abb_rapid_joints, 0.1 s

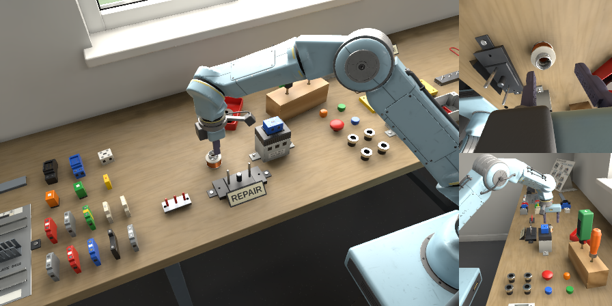R joints -33 46 24 73 -40 76 -57, 494 440 68, 0 0 -100, 100 6 0, 57. Torso joints 397. Base. Camera -157 584 727, 68 -19 -71, -32 -95 -6
MoveAbsJ [-32.6,46.2,23.8,72.6,-40.2,76.3,-57.0], vmax, fine, tool0;
g_MoveTo 57.0;
Set_torso [397.5];
Set_base [0.0,0.0,0.0];

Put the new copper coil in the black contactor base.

MoveAbsJ [-33.4,46.1,23.9,73.6,-40.0,75.3,-55.5], vmax, fine, tool0;
Set_base [0.1,-0.1,0.0];
